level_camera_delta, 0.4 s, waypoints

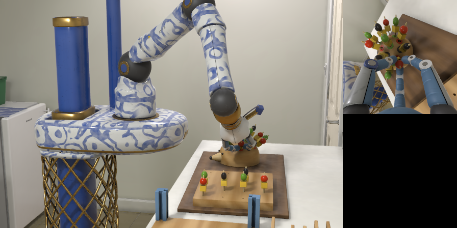R 210 413 1524, 29 65 71, -1 74 -67, 13, tips 0 -16 146, 12 6 146, -13 8 147. Base. Camera 503, 0 20 98, 100 1 0

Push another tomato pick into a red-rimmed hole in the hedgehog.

R500500501500500500487t500505498i497498499m505494497 B500500500
